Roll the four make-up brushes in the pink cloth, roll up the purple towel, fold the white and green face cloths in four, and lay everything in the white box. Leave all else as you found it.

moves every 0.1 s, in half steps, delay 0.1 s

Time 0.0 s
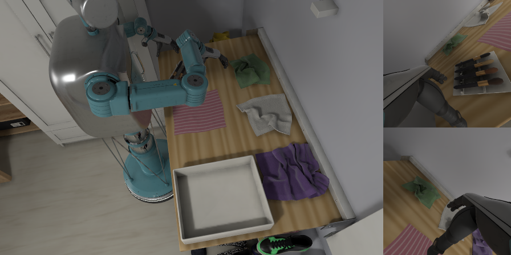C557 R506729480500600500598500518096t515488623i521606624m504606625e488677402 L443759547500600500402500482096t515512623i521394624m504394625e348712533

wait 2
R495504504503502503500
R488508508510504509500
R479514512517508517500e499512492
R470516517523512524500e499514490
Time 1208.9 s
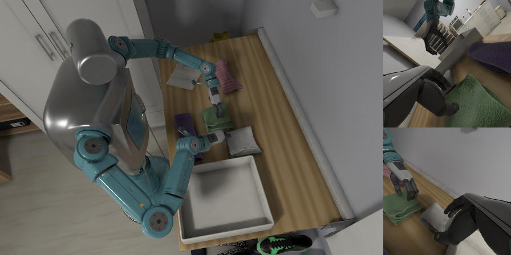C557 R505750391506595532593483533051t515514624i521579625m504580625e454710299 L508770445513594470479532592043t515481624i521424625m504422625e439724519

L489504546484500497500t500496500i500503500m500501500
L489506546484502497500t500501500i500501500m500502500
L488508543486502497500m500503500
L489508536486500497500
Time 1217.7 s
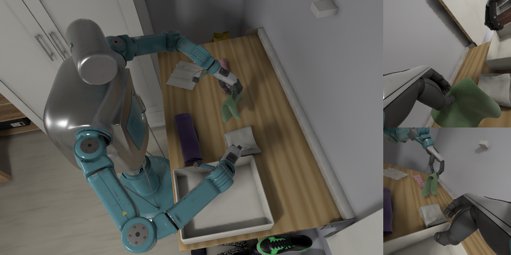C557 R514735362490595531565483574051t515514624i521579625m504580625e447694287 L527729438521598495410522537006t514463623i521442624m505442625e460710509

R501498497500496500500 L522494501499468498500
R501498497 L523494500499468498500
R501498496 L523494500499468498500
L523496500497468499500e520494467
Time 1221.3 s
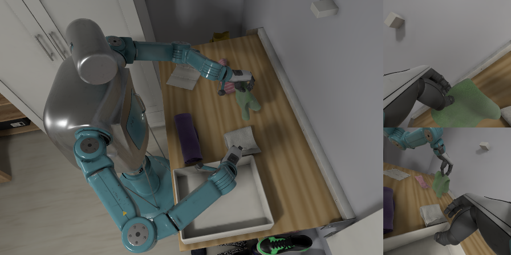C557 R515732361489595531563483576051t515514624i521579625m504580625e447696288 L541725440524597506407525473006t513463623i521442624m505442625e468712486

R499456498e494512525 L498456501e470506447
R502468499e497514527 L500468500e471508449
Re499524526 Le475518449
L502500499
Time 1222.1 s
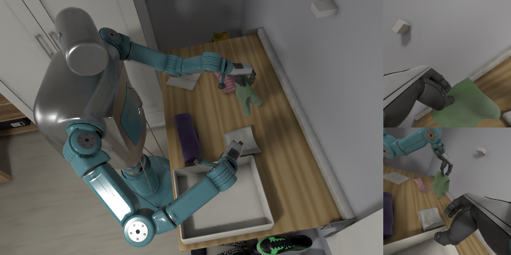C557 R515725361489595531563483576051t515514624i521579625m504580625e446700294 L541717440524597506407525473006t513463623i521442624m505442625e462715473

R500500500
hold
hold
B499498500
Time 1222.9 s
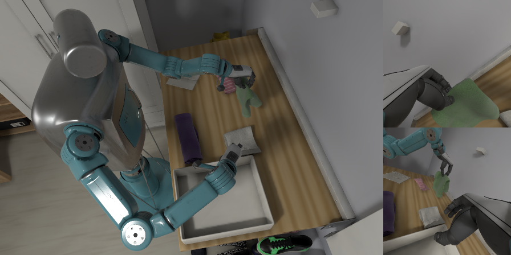C557 R512725353489595530564483575051t515514624i521579625m504580625e441700283 L539717432524597506407524474006t513463623i521442624m505442625e459715463

B481447490
B481446490
B483450491
B485458493
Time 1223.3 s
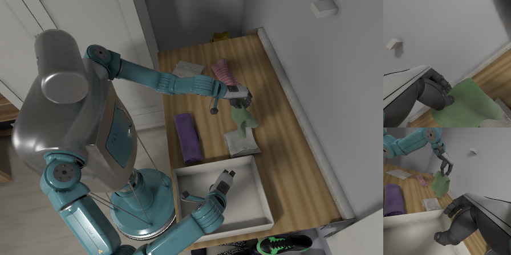C557 R502725326490595531566483573051t515514624i521579625m504580625e429700259 L531717404524597506406525477006t513463623i521442624m505442625e453715438

B489470495
B494484497
B500493498
B503489497
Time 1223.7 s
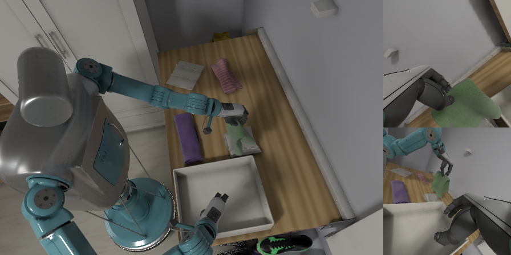C557 R496724312491595531567483572051t515514624i521579625m504580625e424700249 L527717390524597506406525478006t513463623i521442624m505442625e450715427

B506476494
B508461491
B510450489
B511443488
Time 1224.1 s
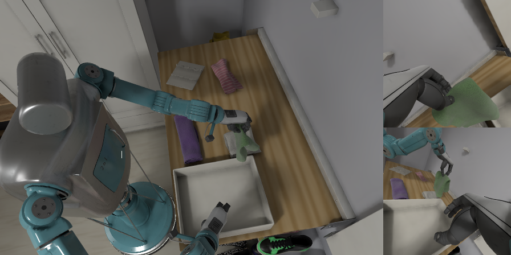C557 R498724298491595531568483571051t515514624i521579625m504580625e424700233 L530717375524597505405525480006t513463623i521442624m505442625e454715411

B511441487
B511441487
B510444487
B509451489
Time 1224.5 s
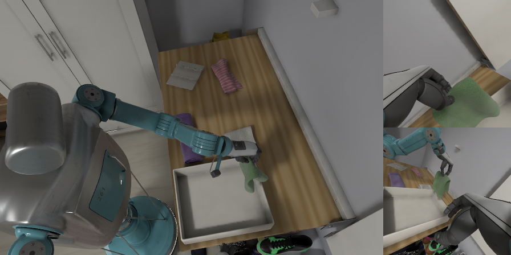C557 R499725267492595531571483568051t515514624i521579625m504580625e422700205 L534717342524597504404525484006t513463623i521442624m505442625e459715381

B508461491
B506473494
B503487497
hold
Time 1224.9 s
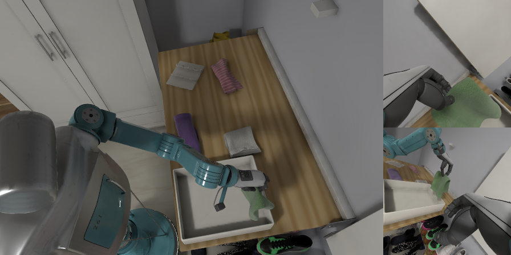C557 R499725248493595532573483567051t515514624i521579625m504580625e421700191 L535717322524597504404525486006t514463623i521442624m505442625e461715366

hold
hold
hold
hold
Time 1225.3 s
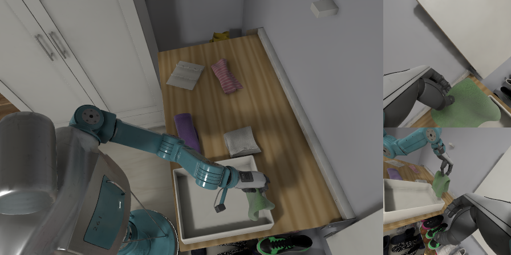C557 R498725249493595532573483567051t515514624i521579625m504580625e421700191 L535717323524597503404525486006t514463623i521442624m505442625e461715367

hold
hold
hold
hold
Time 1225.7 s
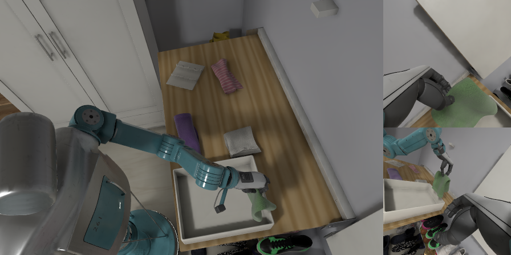C557 R498725248493595532573483567051t515514624i521579625m504580625e421700191 L535717323524597503404525486006t514463623i521442624m505442625e461715367

hold
hold
hold
hold
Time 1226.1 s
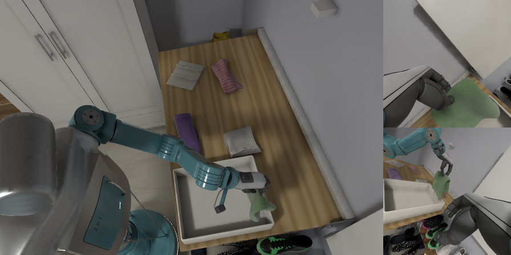C557 R498725248493595532573483567051t515514624i521579625m504580625e421700191 L535717323524597503404525486006t514463623i521442624m505442625e461715367

hold
hold
hold
hold
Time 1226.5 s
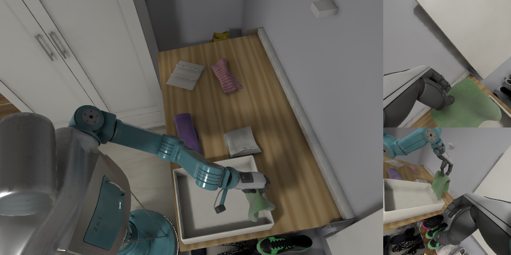C557 R498725248493595532573483567051t515514624i521579625m504580625e421700191 L535717323524597503404525486006t514463623i521442624m505442625e461715367

hold
hold
hold
hold
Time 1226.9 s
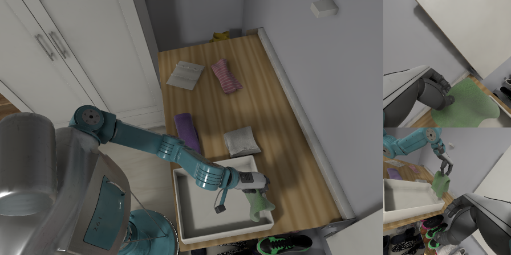C557 R498725248493595532573483567051t515514624i521579625m504580625e421700191 L535717323524597503404525486006t514463623i521442624m505442625e461715367

hold
hold
hold
hold
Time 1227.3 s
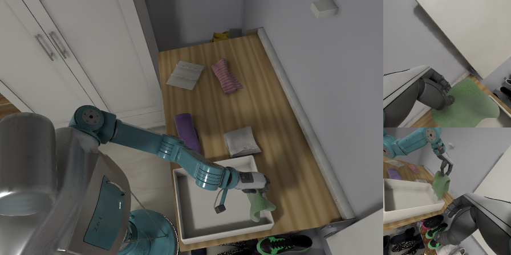C557 R498725248493595532573483567051t515514624i521579625m504580625e421700191 L535717323524597503404525486006t514463623i521442624m505442625e461715367

hold
hold
hold
hold
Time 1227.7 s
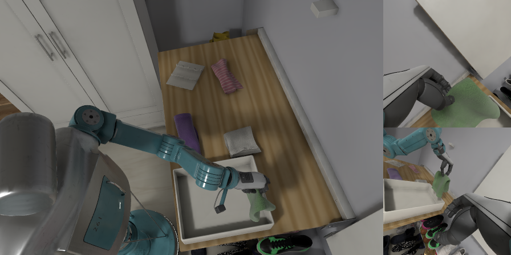C557 R498725248493595532573483567051t515514624i521579625m504580625e421700191 L535717323524597503404525486006t514463623i521442624m505442625e461715367

L496506501
L492512503499500503500e500500513
L489520504499500504500e502496525
L487526505500500506500e504496528
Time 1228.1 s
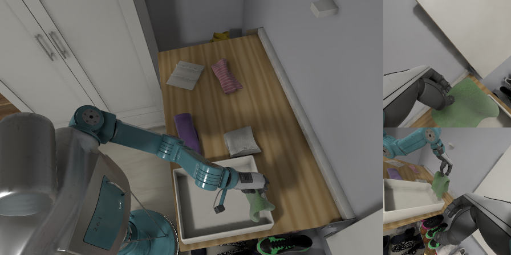C557 R498725248493595532573483567051t515514624i521579625m504580625e421700191 L534718323523597503404524486006t514463623i521442624m505442625e461715369

L487530505500500506500e501498527
L489528504500500506500e499504520
L490528501498502507500e493508511
L491530503
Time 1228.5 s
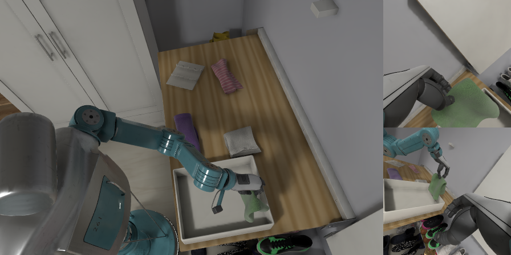C557 R498725248493595532573483567051t515514624i521579625m504580625e421700191 L531724324519598503403520486006t514463623i521442624m505442625e461716374

L492530503499500504500
L494532502499500504500
L498532501499500504500
L500534500499500504500
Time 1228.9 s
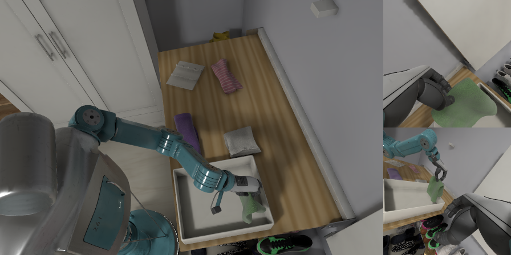C557 R498725248493595532573483567051t515514624i521579625m504580625e421700191 L530731325516599502402516487006t514463623i521443624m505442625e459719374

L502534499499500504500
L502538499
L503536501499500503500
L503532501499500503500
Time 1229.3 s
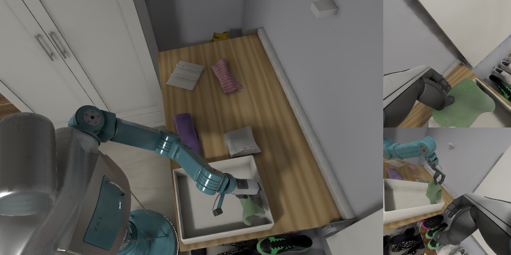C557 R498725248493595532573483567051t515514624i521579625m504580625e421700191 L530739325513599502402514487006t514463623i521443624m505442625e457721374

L503524501
L504518501501500502500
L511512500
L518510502
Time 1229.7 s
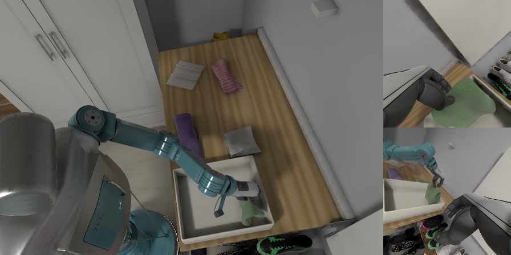C557 R498725248493595532573483567051t515514624i521579625m504580625e421700191 L531743325512599502402512487006t514463623i521443624m505442625e456721374

L525508504
L529506504
L536504504
L538502505
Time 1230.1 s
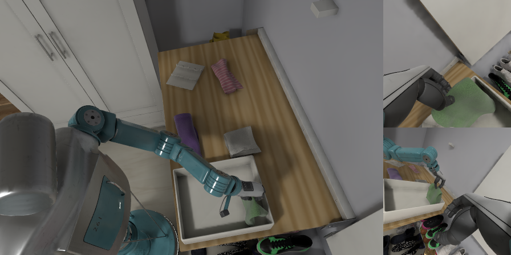C557 R498725248493595532573483567051t515514624i521579625m504580625e421700191 L536745326512599502402512487006t514463623i521443624m505442625e458719373

L534502505
L527500503
hold
L504500501
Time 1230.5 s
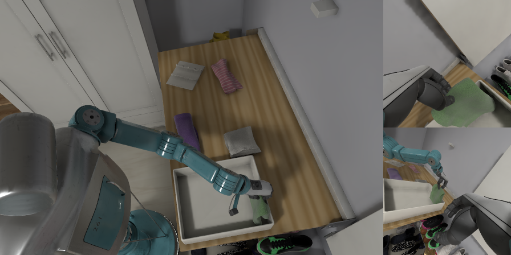C557 R498725248493595532573483567051t515514624i521579625m504580625e421700191 L543745326512599502402512487006t514463623i521443624m505442625e460717371

hold
hold
hold
hold
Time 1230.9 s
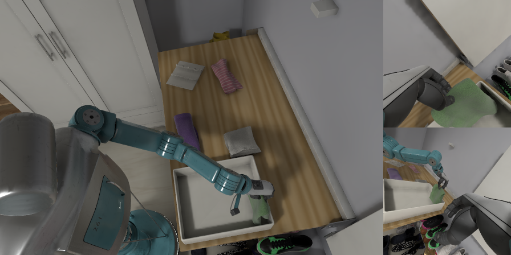C557 R498725248493595532573483567051t515514624i521579625m504580625e421700191 L543746326512599502402512487006t514463623i521443624m505442625e460717371

hold
hold
hold
hold
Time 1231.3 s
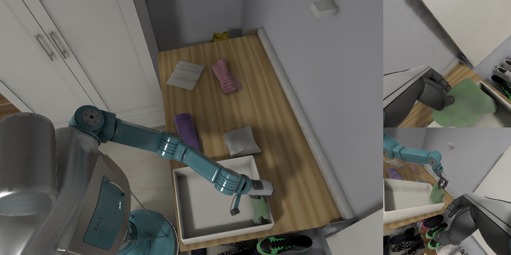C557 R498725248493595532573483567051t515514624i521579625m504580625e421700191 L543746326512599502402512487006t514463623i521443624m505442625e460717371

hold
hold
hold
hold
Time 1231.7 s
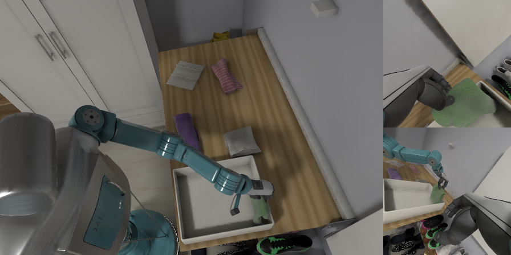C557 R498725248493595532573483567051t515514624i521579625m504580625e421700191 L543746326512599502402512487006t514463623i521443624m505442625e460717371

hold
hold
hold
hold
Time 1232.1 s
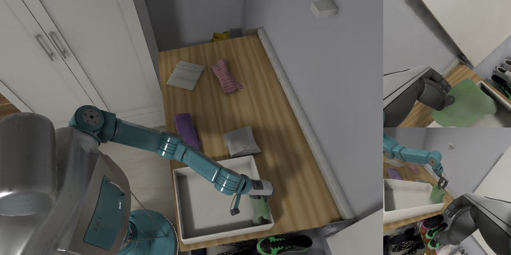C557 R498725248493595532573483567051t515514624i521579625m504580625e421700191 L543746326512599502402512487006t514463623i521443624m505442625e460717371

hold
hold
hold
hold
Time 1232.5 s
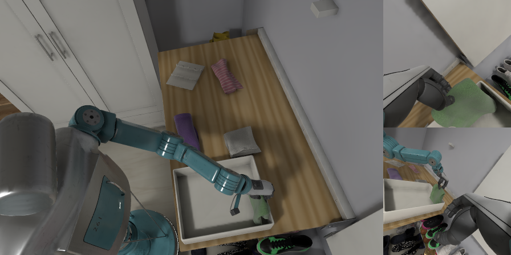C557 R498725248493595532573483567051t515514624i521579625m504580625e421700191 L543746326512599502402512487006t514463623i521443624m505442625e460717371

L509500501
L515500501
L520502501
L520506503
L516510503
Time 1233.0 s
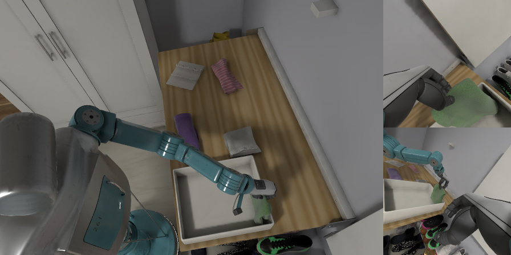C557 R498725248493595532573483567051t515514624i521579625m504580625e421700191 L546746327512599502402512487006t514463623i521443624m505442625e461715370

L508510499
L499514498
L491518499499498498500
L487514498
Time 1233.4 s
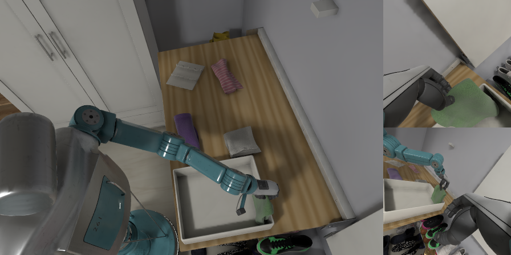C557 R498725248493595532573483567051t515514624i521579625m504580625e421700191 L547749327512599502402512487006t514463623i521443624m505442625e461716369

L484508497
L482504496e494508513
L478504497501500497500
L477504500
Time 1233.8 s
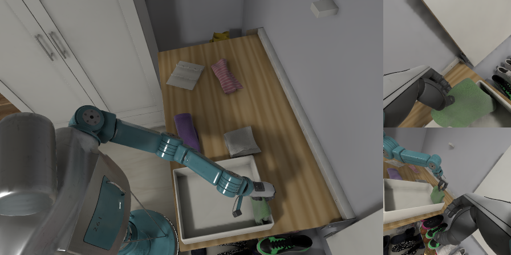C557 R498725248493595532573483567051t515514624i521579625m504580625e421700191 L543750326513599502402514486006t514463623i521443624m505442625e459718371

L476502498501500497500
L478502497
L478504497501500497500
L480506497
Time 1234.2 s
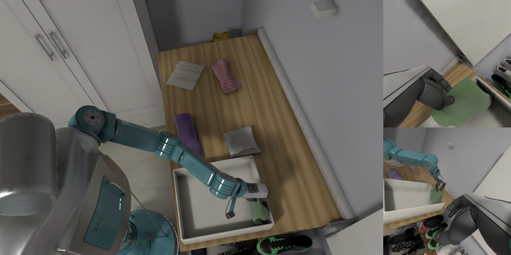C557 R498725248493595532573483567051t515514624i521579625m504580625e421700191 L539751326515599502402516486006t514463623i521443624m505442625e457721373

L480506497501500496500
L480508499
L480508499501500496500
L480510497501500496500
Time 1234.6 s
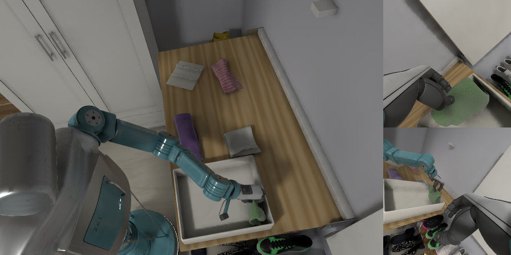C557 R498725248493595532573483567051t515514624i521579625m504580625e421700191 L535752325518598503403518486006t514463623i521443624m505442625e454724375

L480510497
L480512497501500497500
L482510498501500496500
L482512498
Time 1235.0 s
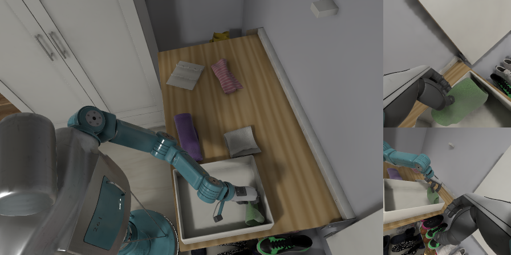C557 R498725248493595532573483567051t515514624i521579625m504580625e421700191 L531754325520598503403521486006t514463623i521443624m505442625e451727376

L482512498499500498500
L482512498499500498500
L482512498499500496500
L484514497
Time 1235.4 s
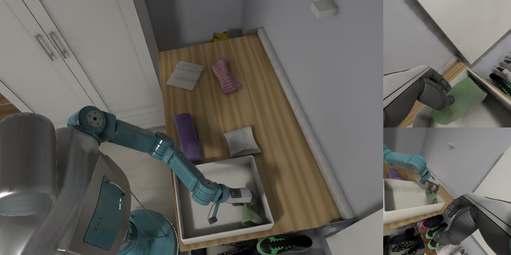C557 R498725248493595532573483567051t515514624i521579625m504580625e421700191 L527757324522597503404523486006t514463623i521442624m505442625e448729377

L484514497499500498500
L487512498499500498500
L491510499
hold
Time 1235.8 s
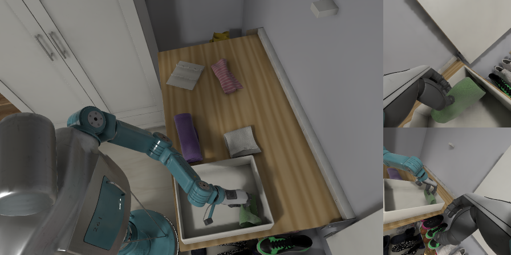C557 R498725248493595532573483567051t515514624i521579625m504580625e421700191 L524760324524597502404524486006t514463623i521442624m505442625e445731378

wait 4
L500498500
hold
hold
hold
L496502501499500498500
L494506500
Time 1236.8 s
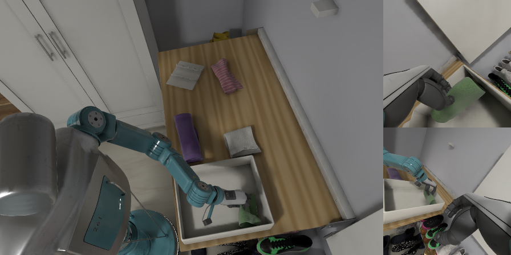C557 R498725248493595532573483567051t515514624i521579625m504580625e421700191 L524760324524597502404524486006t514463623i521442624m505442625e445731378

L489510498497500499500
L487514498497500497500
L485516499
L485516499499500496500
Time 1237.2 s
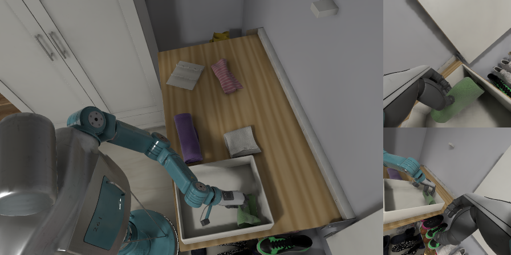C557 R498725248493595532573483567051t515514624i521579625m504580625e421700191 L522762323526597500404526486006t514463623i521442624m505442625e442733379

L485516499e490504508
L485518499497500497500
L487516498
L489516498
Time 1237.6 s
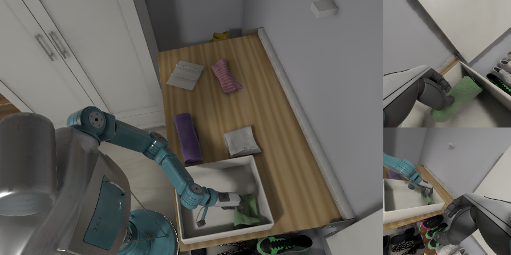C557 R498725248493595532573483567051t515514624i521579625m504580625e421700191 L519765323528596499405528486006t514463623i521442624m505442625e440734381

L489518498499498498500
L489518500497498497500
L487518500497500497500
L489518500499500496500
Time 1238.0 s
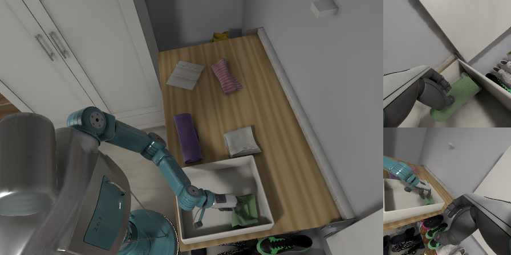C557 R498725248493595532573483567051t515514624i521579625m504580625e421700191 L516769323529596498405529484006t514463623i521442624m505442625e437736381

L489518500499500496500
L490518497497500497500
L491516499
L494512500
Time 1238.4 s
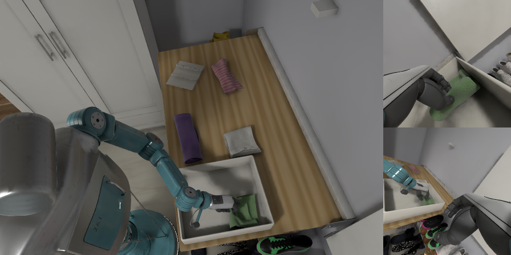C557 R498725248493595532573483567051t515514624i521579625m504580625e421700191 L514773322532595496406531484006t514463623i521442625m505442625e434737382

hold
hold
hold
hold
L500502500499500498500
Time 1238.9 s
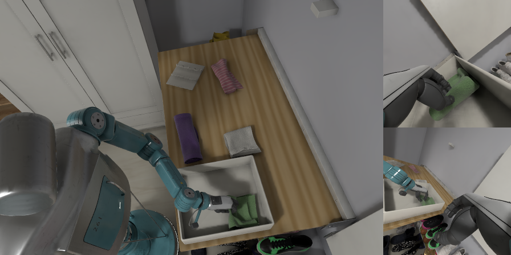C557 R498725248493595532573483567051t515514624i521579625m504580625e421700191 L514774322532595496406531484006t514463623i521442625m505442625e434737382

L497506499
L496510499
L494512500498500501500
L494512500
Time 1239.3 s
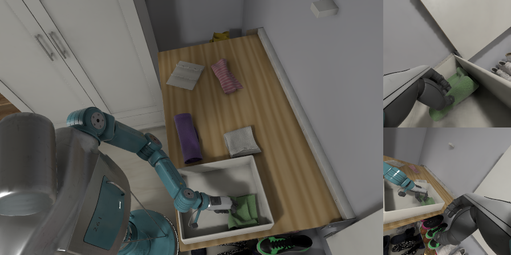C557 R498725248493595532573483567051t515514624i521579625m504580625e421700191 L513776322532595495406531484006t514463623i521442625m505442625e433738382

L494512500
L496510499497500499500
L496508499
hold
